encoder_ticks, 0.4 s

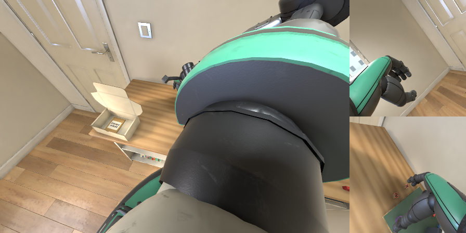R joints 31 113 -71 123 34 -40 99, 305 -527 996, 0 0 -100, 72 -69 0, 96, tips 15 -12 123, 24 106 124, 6 106 125, -10 40 66, -21 39 60. L joints 1 59 -28 113 -28 -25 84, 518 256 1017, 63 -10 -77, -76 12 -64, 34, tips 15 -22 124, 21 -71 125, 4 -72 125, -12 -72 122, -27 -74 109. Torso joints 407. Base. Head -58 52. Camera 44 -64 1459, 32 -52 -79, -85 -53 1
2400,3331,1244,3446,2435,1595,3170,96,15,-12,123,24,106,124,6,106,125,-10,40,66,-21,39,60,2056,2720,1734,3335,1725,1763,3003,34,15,-22,124,21,-71,125,4,-72,125,-12,-72,122,-27,-74,109,407,0,0,2048,1388,2639

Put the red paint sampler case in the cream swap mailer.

2385,3331,1173,3281,2459,1691,3210,96,15,-12,123,24,106,124,6,106,126,-10,40,66,-21,39,59,2057,2720,1734,3335,1725,1763,3002,34,14,-22,124,21,-71,125,4,-72,125,-12,-72,121,-28,-74,109,407,0,0,2048,1389,2639
